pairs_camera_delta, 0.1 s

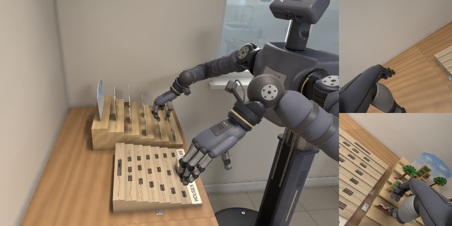R -35 23 1242, -7 90 44, -99 1 -17, 19, tips 15 30 124, 24 64 126, 6 64 125, -10 40 65, -21 39 60. L 84 132 610, -6 89 45, 95 -9 30, 96, tips 15 12 123, 21 -106 124, 4 -106 125, -13 -107 122, -28 -104 102. Base. Camera 1549, 6 -89 -45

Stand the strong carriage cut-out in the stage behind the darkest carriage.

R: position x=-9 y=+0 z=+28 rotation rx=+0.2 ry=+0.2 rz=-0.3 grip=+1 thumb thumb_x=+0 thumb_y=+0 thumb_z=+0 index index_x=+0 index_y=+0 index_z=+0 middle middle_x=+0 middle_y=+0 middle_z=+0 ring ring_x=+0 ring_y=+0 ring_z=+0 little little_x=+1 little_y=+0 little_z=+0 | L: position x=+0 y=+1 z=+0 | base forward=+0 left=+0 turn_left=+0.0
